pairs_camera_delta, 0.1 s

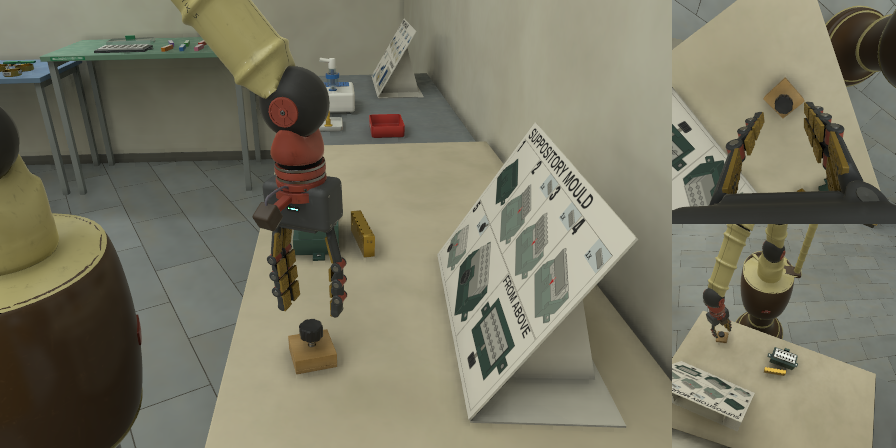R -34 102 793, 5 88 47, -90 -16 40, 62. Base. Camera 1426, -2 -89 -45

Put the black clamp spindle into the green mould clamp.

position x=+1 y=+4 z=-4 rotation rx=-1.3 ry=-4.2 rz=-0.6 | base forward=+0 left=+0 turn_left=+0.0
